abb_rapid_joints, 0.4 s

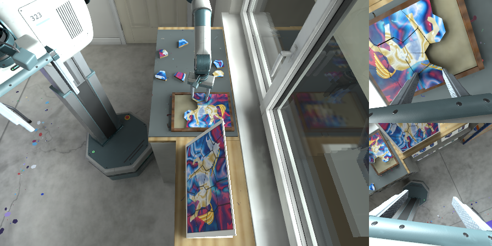R joints 130 50 -99 118 -57 98 -112, 458 -251 561, 0 0 -100, 0 -100 0, 128. L joints 74 50 -109 98 -107 61 -15, 558 328 45, 0 0 -100, -94 -35 0, 69. Torso joints 934. Base. Camera 905 -302 1004, -29 40 -87, 81 58 0
T_ROB_R: MoveAbsJ [130.3,50.1,-99.1,117.7,-57.1,97.7,-112.3], vmax, fine, tool0;
T_ROB_R: g_MoveTo 128.0;
T_ROB_L: MoveAbsJ [73.9,49.6,-108.7,97.8,-106.7,61.0,-15.0], vmax, fine, tool0;
T_ROB_L: g_MoveTo 68.6;
Set_torso [934.3];
Set_base [0.0,0.0,0.0];

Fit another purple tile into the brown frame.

T_ROB_R: MoveAbsJ [130.3,50.1,-99.1,117.6,-57.1,97.7,-112.3], vmax, fine, tool0;
T_ROB_L: MoveAbsJ [73.5,49.3,-108.6,96.5,-106.5,60.5,-15.9], vmax, fine, tool0;
T_ROB_L: g_MoveTo 58.6;
